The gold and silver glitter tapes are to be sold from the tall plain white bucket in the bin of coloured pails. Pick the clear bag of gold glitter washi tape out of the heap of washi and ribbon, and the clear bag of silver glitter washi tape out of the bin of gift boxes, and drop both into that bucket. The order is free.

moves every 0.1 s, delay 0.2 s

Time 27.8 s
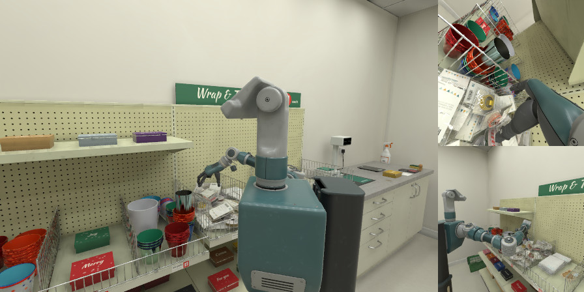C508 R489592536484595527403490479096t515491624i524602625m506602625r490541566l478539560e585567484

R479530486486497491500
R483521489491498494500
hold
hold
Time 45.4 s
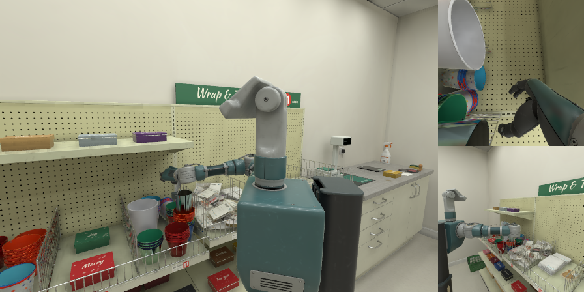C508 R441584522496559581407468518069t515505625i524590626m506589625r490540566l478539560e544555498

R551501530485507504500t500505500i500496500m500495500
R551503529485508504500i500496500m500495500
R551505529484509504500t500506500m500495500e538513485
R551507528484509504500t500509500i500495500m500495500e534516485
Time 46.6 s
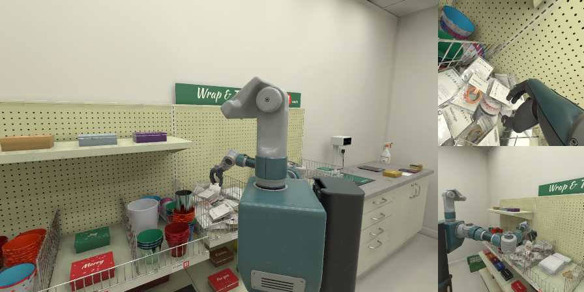C508 R499596554503597524429485569031t515523625i524569626m506570625r490540566l478539560e586563484

R484541488484506503500t500505500i500493500m500495500
R484535490490504502500t500505500m500495500
R493527494t500505500m500496500
R499521497t500508497i499495498m500496498r500500499l501500499
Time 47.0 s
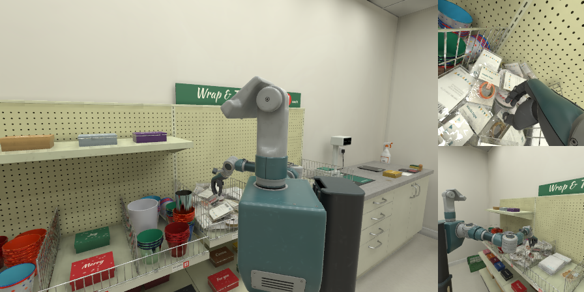C508 R497612551500600501437499578018t515529625i524562626m506563625r490540566l478539560e584563485

R499520498t501515495i499492497m500492497r500500497l501500497
R497517497t499500500i500501500m500499500r499500500l501500500
R494514496t499496502m500502501l500500501
R492508494m500504502r500500502
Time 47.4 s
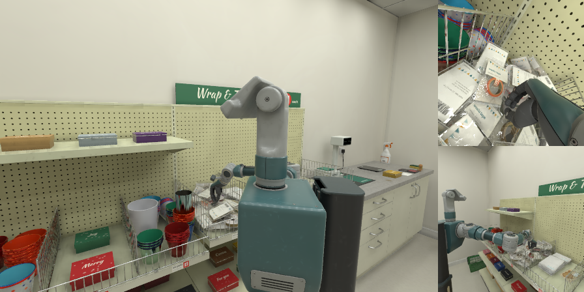C508 R496621550500600500438500578000t516541622i523555624m506556623r490540564l479539558e582562487

R490503493t500497501
R489500492
R489499492
R489499492
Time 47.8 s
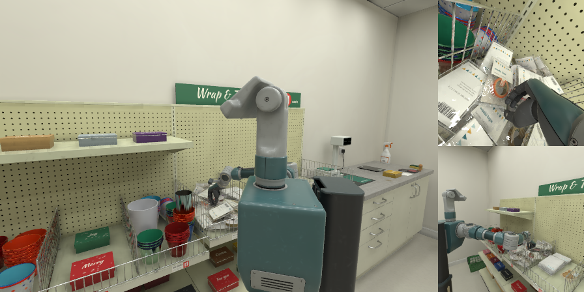C508 R493624548500600500438500578010t515535624i523559625m506560625r490540566l479539560e580561488

R489499492
R489499492i501500500
R489499492
R493499494
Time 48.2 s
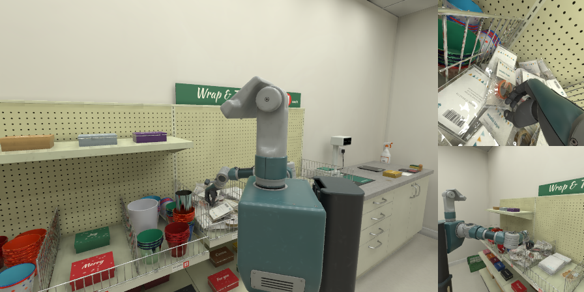C508 R488624546500600500438500578010t515535624i523559625m506560625r490540566l479539560e578561489

hold
hold
R504498501
R508496503e505506497
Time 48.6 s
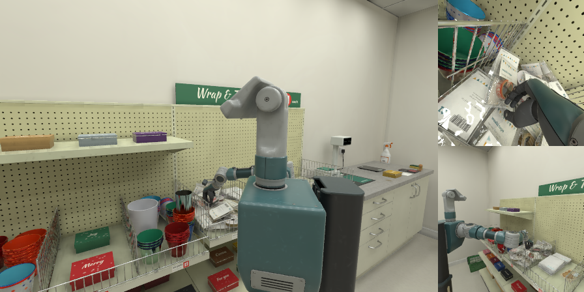C508 R486624544500600500438500578010t515534624i524559625m506560625r490540566l479539560e576560490

R512490504i500501500e508505496
R512483502e509505495
R511476499e509503495
R510468496
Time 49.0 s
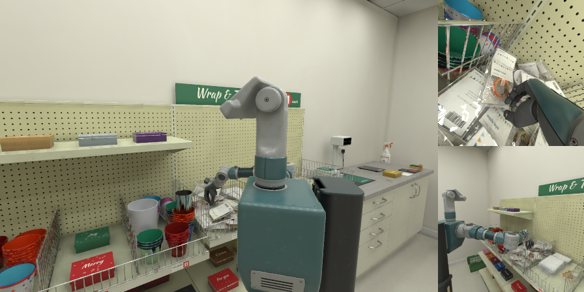C508 R489621546500600500438500578010t515534624i524560625m506560625r490540566l479539560e578562489

R510461489
R510455483
R510451478
R509454478e508503495
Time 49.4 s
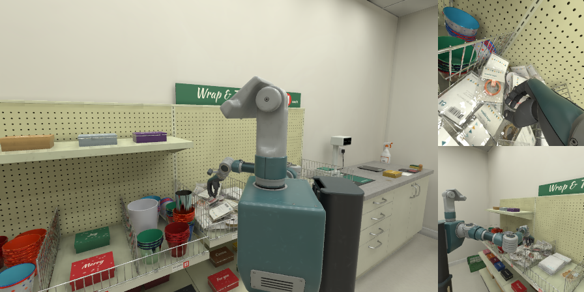C508 R493608544499600500438500578010t515534624i524560625m506560625r490540566l479539560e583563486

R506470485e503503498
Re500502500
R500499499
hold
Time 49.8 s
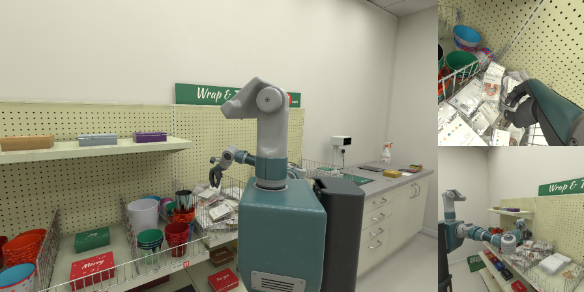C508 R496592537499600500438499579010t515534624i524560625m506560625r490540566l479539560e586564484

hold
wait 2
R499500499
hold
hold
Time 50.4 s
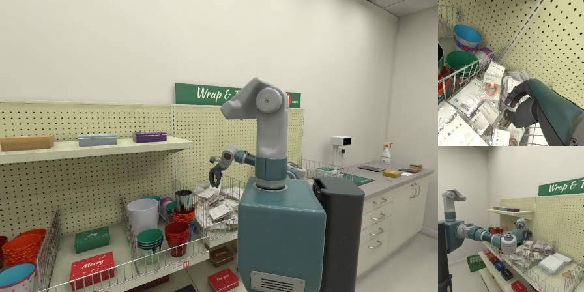C508 R496593537500600500438500579010t515534624i524560625m506560625r490540566l479539560e586564484

hold
R485512492501502504500
R470525485502504507500
R461533481503505508500
R462532482503505509500
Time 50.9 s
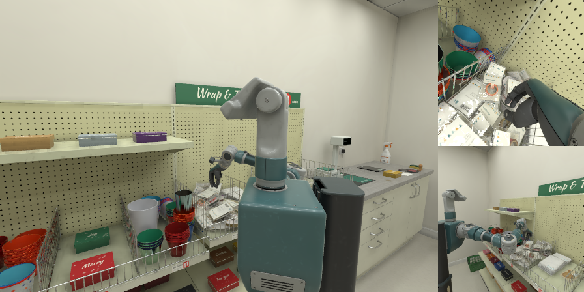C508 R494594536498600501439498579010t515534624i524560625m506560625r490540566l479539560e586564484

R468531484503504508500
R475529488502503506500e487499507
R483525493e489500506
R489522497
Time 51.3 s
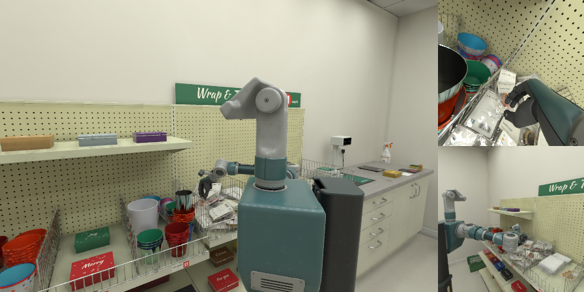C508 R478608530486599505444489582010t515534624i524560625m506560625r490540566l479539560e581562487

R493521498
R495519499501500500500
R497512499
hold
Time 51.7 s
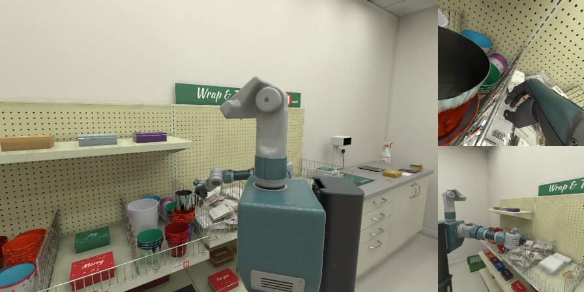C508 R473618528484599505446487583010t515534624i524560625m506560625r490540566l479539560e576561490

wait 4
R501499499
hold
hold
hold
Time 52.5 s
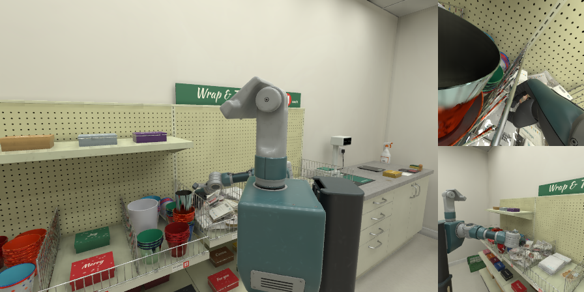C508 R472621528484599506446486583010t515534624i524560625m506560625r490540566l479539560e575561490

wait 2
R501500499
R500501499
hold
R500501498
R501501499
R500501499
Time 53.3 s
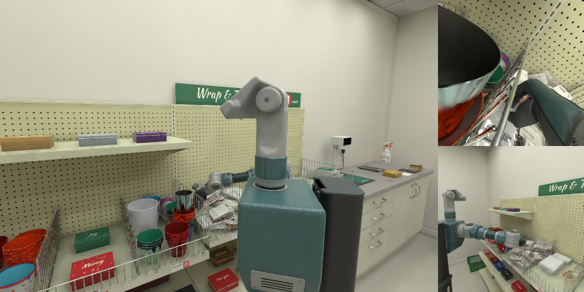C508 R472622528484599506446486583010t515534624i524560625m506560625r490540566l479539560e575561490

R500501499
hold
R501501499
R501501499
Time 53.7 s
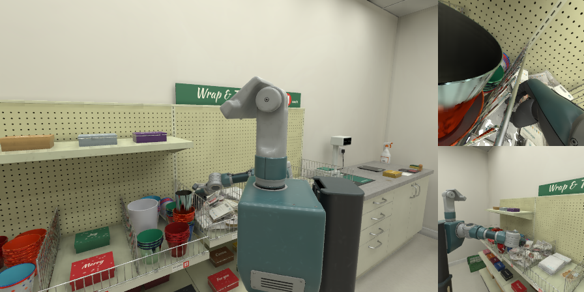C508 R472622528484599506446486583010t515534624i524560625m506560625r490540566l479539560e574561491

R500502499
hold
R500501499
R501499499
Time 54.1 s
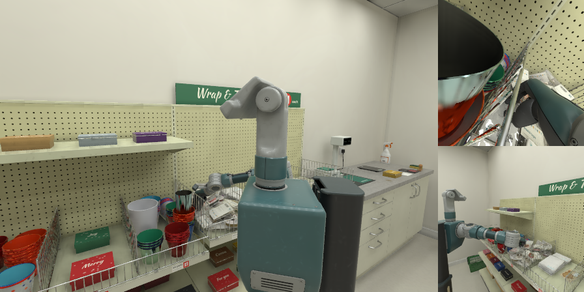C508 R472623528484599506446486583010t515534624i524560625m506559625r490540566l479539560e574561491

hold
hold
hold
hold
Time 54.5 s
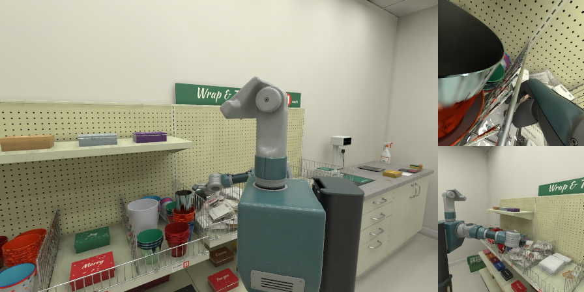C508 R472623528484599506446486583010t515534624i524560625m506559625r490540566l479539560e574561491

hold
hold
hold
hold
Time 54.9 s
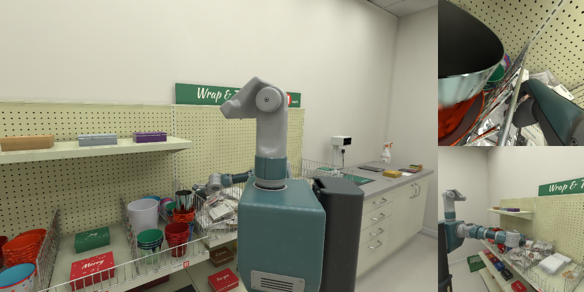C508 R472623528484599506446486583010t515534624i524560625m506559625r490540566l479539560e574561491

hold
hold
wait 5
R502500500
R504500501
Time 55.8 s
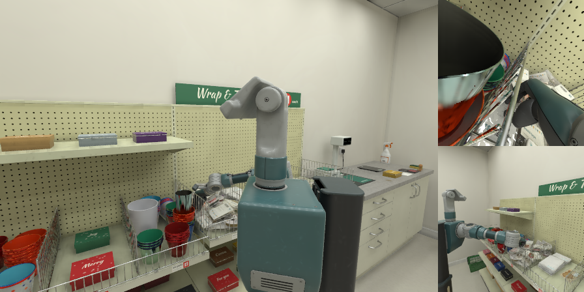C508 R472623528484599506446486583010t515534624i524560625m506559625r490540566l479539560e574561491

R505500503
R506500503
R506500504
R506500503
